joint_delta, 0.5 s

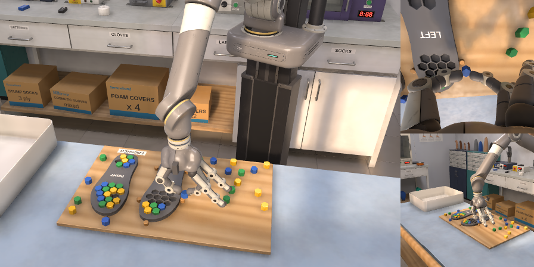R joints 0 58 4 87 -10 42 -118, 657 54 64, -3 7 -100, -32 95 8, 12, tips 0 -21 158, 30 120 161, 0 15 161, -30 114 166. Torso joints 881. Base. Camera 1385 535 862, -71 -42 -56, -52 86 1

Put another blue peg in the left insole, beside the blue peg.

R514531482431487538439488t500502499i500501500m500497499r500506495 B500500500
